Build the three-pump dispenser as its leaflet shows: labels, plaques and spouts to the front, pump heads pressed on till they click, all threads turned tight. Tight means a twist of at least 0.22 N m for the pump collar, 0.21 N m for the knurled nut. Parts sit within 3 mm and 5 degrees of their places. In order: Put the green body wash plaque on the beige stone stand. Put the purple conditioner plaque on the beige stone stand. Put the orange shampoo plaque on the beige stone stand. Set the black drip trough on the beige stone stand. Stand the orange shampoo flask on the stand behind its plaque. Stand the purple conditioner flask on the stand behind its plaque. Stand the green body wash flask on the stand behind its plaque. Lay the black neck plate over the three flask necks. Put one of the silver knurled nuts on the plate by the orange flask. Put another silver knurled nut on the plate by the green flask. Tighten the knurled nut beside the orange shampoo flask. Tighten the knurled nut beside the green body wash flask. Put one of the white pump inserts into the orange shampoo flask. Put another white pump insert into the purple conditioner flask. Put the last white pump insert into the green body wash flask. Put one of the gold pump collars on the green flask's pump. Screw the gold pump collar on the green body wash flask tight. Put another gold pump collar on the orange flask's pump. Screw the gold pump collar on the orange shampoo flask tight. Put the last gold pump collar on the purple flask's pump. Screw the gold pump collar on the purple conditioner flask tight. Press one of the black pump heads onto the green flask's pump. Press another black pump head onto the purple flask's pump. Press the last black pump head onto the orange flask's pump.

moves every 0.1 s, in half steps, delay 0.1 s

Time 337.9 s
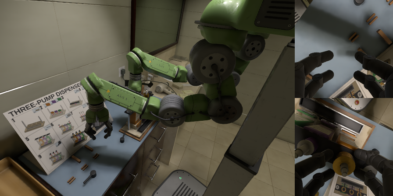C531 R492613422500600499506499400032t519476646i518524646m482524647r482476646e567566428 L456627375500600500403500476033t518525647i518475646m482475647r482525646e531579363

R504498499501390501500
R504498499500390500500
R503498500500390500500
R503498500500390500500e500490500
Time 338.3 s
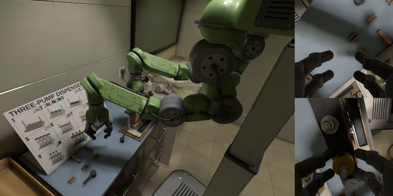C531 R492613422501600500577499437032t519476646i518524646m482524647r482476646e568562428 L456627375500600500403500476033t518525647i518475646m482475647r482525646e531579363

R503498500500390500500e500500500
R503498500500390500500
R503498500500392500500e500504500 Le499498501
R504498499499390501500
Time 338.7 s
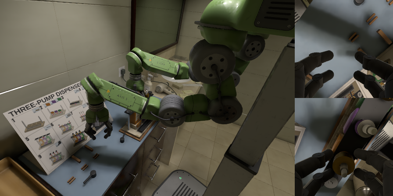C531 R492613422501600501599499514032t519476646i518524646m482524647r482476646e568560427 L456627375500600500403500476033t518525647i518475646m482475647r482525646e531579363

R506500500499390501500
R504498502500390500500
R503498500500390500500
R501498499500390500500
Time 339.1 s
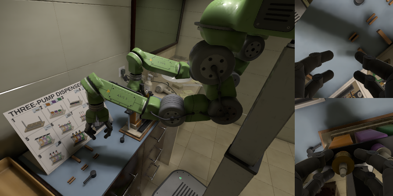C531 R492613422500600501557499582032t519476646i518524646m482524647r482476646e568559428 L456627375500600500403500476033t518525647i518475646m482475647r482525646e531579363

R503498500500390500500
R503498500499390501500
R503498500499398501500
R504498502501436501500
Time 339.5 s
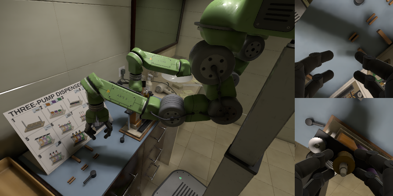C531 R492613422500600500478500598032t519476646i518524646m482524647r482476646e569555428 L456627375500600500403500476033t518525647i518475646m482475647r482525646e531579363

hold
R503498500500496500500
R503500500
hold
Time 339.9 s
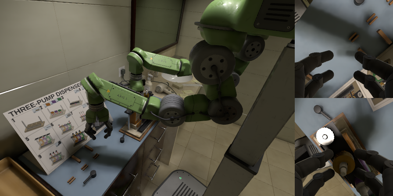C531 R492613422499600501451499587032t519476646i518524646m482524647r482476646e569554428 L456627375500600500403500476033t518525647i518475646m482475647r482525646e531579363

R503498500500502500500t500502500i500498500m500497500r500502500
R503498500500504500500t500508500i500492500m500491500r500508500
R503498500500504500500t500504499i500494498m500493498r500506498e497512500 Le499498501
R503498500500504500500t500517493i500474489m500474489r500526489e497518500 Le499496501
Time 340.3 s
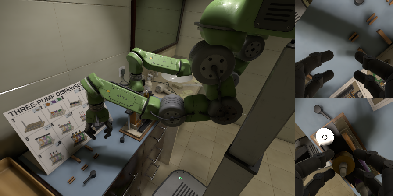C531 R492613422500600501452499587030t519477646i518523646m482523647r482477646e569554428 L456627375500600500403500476033t518525647i518475646m482475647r482525646e531579363

R503498500500512500500t500502500i500498500m500497500r500502500
R503498500499548501500t500499501i500501501m500500501r500499502
R504498499499588501500t500516493i500478490m500477489r500521490
R503500500500606500500t500532481i500458471m500457469r500542471
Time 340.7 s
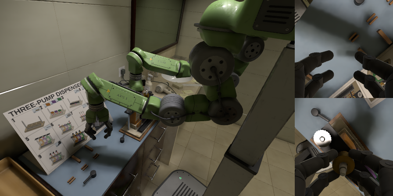C531 R492613422500600500467500595017t519483646i518516645m482515646r482485645e569558428 L456627375500600500403500476033t518525647i518475646m482475647r482525646e531578363

R501500499501610499500t500538474i500452460m500452459r500548460
R501498499500610500500t499535476
R501498499501610501500t498531478i500453461
R501498501501610501500t497530479i500454463m500456462r500546463
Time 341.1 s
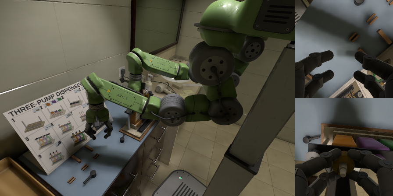C531 R492613422501600501546499589008t521489643i518513644m482510644r482488644e568562427 L456627375500600500403500476033t518525647i518475646m482475647r482525646e531578363

R501498501500610503500t497529480i500455464m500456463r500545464
R501498501500610503500
R501498501501610501500m500457464r500544465
R501498501501610501500
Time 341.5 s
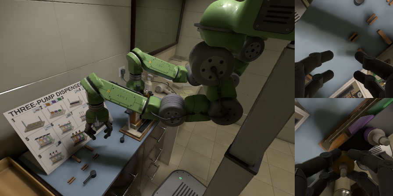C531 R492613422501600500596499527008t521489643i518513644m482510644r482488644e567567427 L456627375500600500403500476033t518525647i518475646m482475647r482525646e531578363

R503498503501610501500t497528481i500455465r500544466
R503498503501610501500
R503498503503612500500
R503498503503612500500e499506501
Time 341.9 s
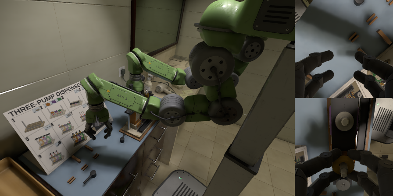C531 R492613421501600499585499447007t521489643i518513644m482510644r482488644e566572428 L456627375500600500403500476033t518525647i518475646m482475647r482525646e531578363

R503498503503610500500
R506498503503610500500e499500499
R506498503501610499500t497528482i500456466m500457466r500543467e500496500 Le497508500
R506498503501610499500e500494500
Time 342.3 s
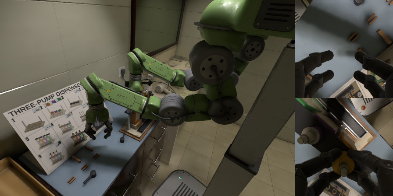C531 R491613421500600499518499402007t521489643i518513644m482510644r482488644e566574428 L456627375500600500403500476033t518525647i518475646m482475647r482525646e531578363

R506498503501610499500e499496499
R507498502501610499500e497496500
R507498502500610497500t497527482m500458466e497496500
R506498500500610497500
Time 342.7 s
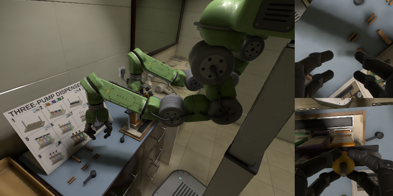C531 R491613422499600499440499420007t521490643i518513644m482511644r482488644e566574428 L456627375500600500403500476033t518525647i518475646m482475647r482525646e531579363

R506498500500610497500e494500497
R506498500499610499500e496498498
R506498500499610499500e497496500
R506498500499610499500
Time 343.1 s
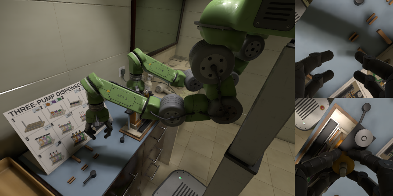C531 R491613422499600500401499490008t521489643i518513644m482510644r482488644e566575427 L456627375500600500403500476033t518525647i518475646m482475647r482525646e531578363

R504498499499610499500
R504498499499610499500
R504498499497602500500
R504498499499564501500
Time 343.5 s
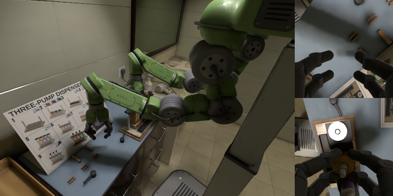C531 R492614422499600501425499566007t521489643i518513644m482510644r482488644e565577427 L456627375500600500403500476033t518525647i518475646m482475647r482525646e531578363

R503498497499524501500
hold
hold
R503498497497496500500t498521487i501464476m501465476r501535477
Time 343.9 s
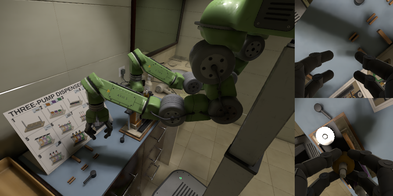C531 R492614422499600502447498585007t521489643i518513644m482510644r482488644e564579427 L456627375500600500403500476033t518525647i518475646m482475647r482525646e531578363

R503498497497494500500t499508497i500486494m500487494r500513494
R504498499499494501500t500499500i500501500m500501500r500499500
R504498499499486501500t500499500
R504498499499448501500t500498500i500502500m500501500r500498500
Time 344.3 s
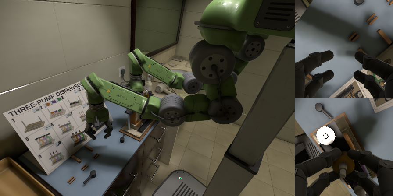C531 R492614422500600501446499584008t521489644i518513644m482511644r482487644e564578427 L456627375500600500403500476033t518525647i518475646m482475647r482525646e531578363

R503498500500408500500t499498500i500502500m500501500r500498500
R503498500500390500500t499494500i500505500m500506500r500495500
R504500499500388500500t498490502i500507501m500510501r500492501
R503500500500388500500t498488503i500508502m500511502r500492502
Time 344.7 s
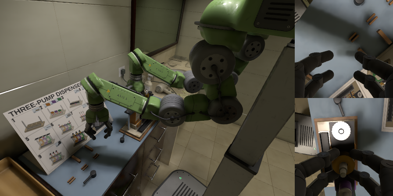C531 R492613422499600500409499541016t521485644i518517645m482515645r482484644e565576427 L456627375500600500403500476033t518525647i518475646m482475647r482525646e531578363

R503498500500386500500t498494502i500504501m500507501
R503498500500388500500i500502501m500502501r500498501
R503498500500388500500
R503498500500388500500
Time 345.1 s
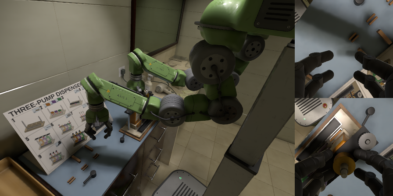C531 R492614422499600500409499459032t519475646i518524646m482525646r482476646e566573427 L456627375500600500403500476033t518525647i518475646m482475647r482525646e531578363

R503498500500388500500
R503498500500386500500
R503500500500386500500
R503500500500388500500
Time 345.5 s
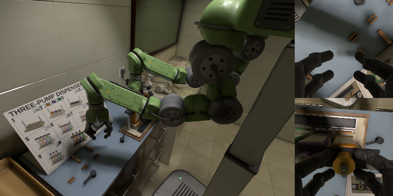C531 R492613422500600499471499404032t518476646i518524647m482524647r482476646e567569428 L456627375500600500403500476033t518525647i518475646m482475647r482525646e531578363

R504498502500388500500
R503498500500388500500
R504498499500388500500
R504498499500386503500
